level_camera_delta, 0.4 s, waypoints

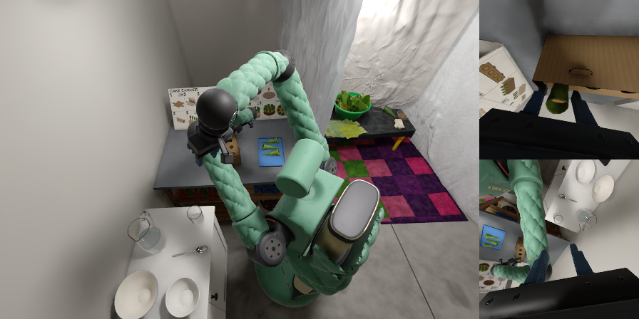R -136 490 405, -31 94 14, -72 -14 -68, 42. L -150 1025 1066, -70 71 5, -8 0 -100, 48. Base. Camera 1952, -6 78 62, 100 8 0

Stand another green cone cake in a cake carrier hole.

R501500499500500500500 L525444490499500485508 B500500500
